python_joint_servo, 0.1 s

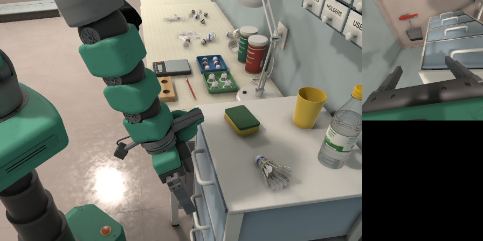R joints 76 11 0 32 -5 -1 -27, 161 -513 922, 10 -38 -92, 70 69 -21, 110. Torso joints 380. Camera -159 -747 1434, 62 47 -64, 60 -80 -1
arm.servo_j([1.323, 0.188, -0.003, 0.561, -0.089, -0.024, -0.474])
arm.gripper.move(0.110)
torso.move(0.380)

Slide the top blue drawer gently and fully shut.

finish()
